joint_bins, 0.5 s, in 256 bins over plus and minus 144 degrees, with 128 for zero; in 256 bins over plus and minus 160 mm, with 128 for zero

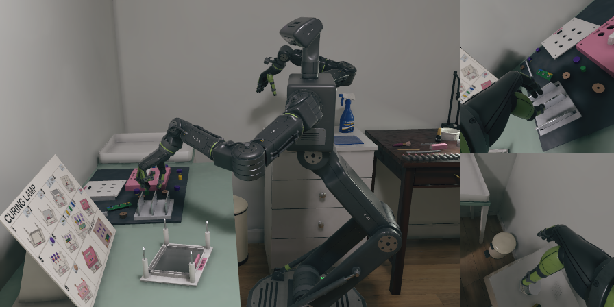R joints 85 130 -63 124 83 -77 39, 221 -565 258, 2 -1 -100, 74 -67 2, 96, tips 15 -12 123, 21 106 124, 4 106 125, -13 107 122, -28 104 102. L joints 58 61 -56 105 48 -75 51, 533 324 100, 0 0 -100, -98 -18 0, 21, tips 15 -29 124, 24 -65 126, 7 -65 125, -10 -40 66, -22 -39 60. Torso joints 377. Base. Camera 52 1650 661, 15 -94 -31, -99 -15 -2

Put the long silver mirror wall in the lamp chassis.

128 128 128 128 128 128 128 255 128 128 128 128 128 128 128 128 128 128 128 128 128 128 128 126 129 128 127 127 130 129 55 128 128 128 128 128 128 128 128 128 128 128 128 128 128 128 128 128 128 128
